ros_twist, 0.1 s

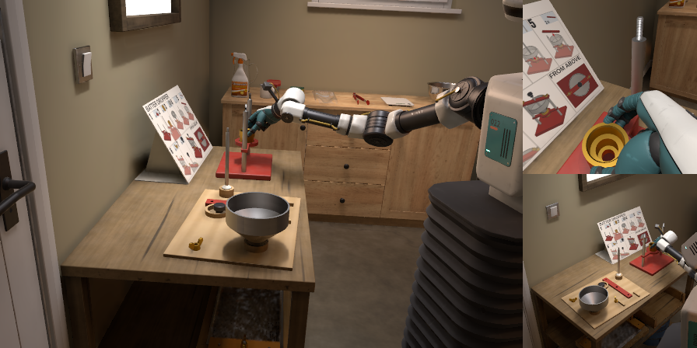R 525 -763 147, 65 -1 -76, -2 -100 -1, 52, tips 14 14 124, 24 81 125, 5 81 125, -10 43 56, -22 41 51. Base. Camera 838 821 595, -21 -91 -36, -98 21 5

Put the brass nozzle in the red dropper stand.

twist: {linear: {x: 0.001, y: 0.003, z: -0.025}, angular: {x: 0.00, y: 0.00, z: 0.00}}
gripper: {position: 0.037}
thumb: {thumb_x: 0.000, thumb_y: 0.000, thumb_z: 0.000}
index: {index_x: 0.000, index_y: 0.000, index_z: 0.000}
middle: {middle_x: 0.000, middle_y: 0.000, middle_z: 0.000}
ring: {ring_x: 0.000, ring_y: 0.000, ring_z: 0.000}
little: {little_x: 0.000, little_y: 0.000, little_z: 0.000}
cmd_vel: {linear: {x: 0.000, y: 0.000}, angular: {z: 0.00}}
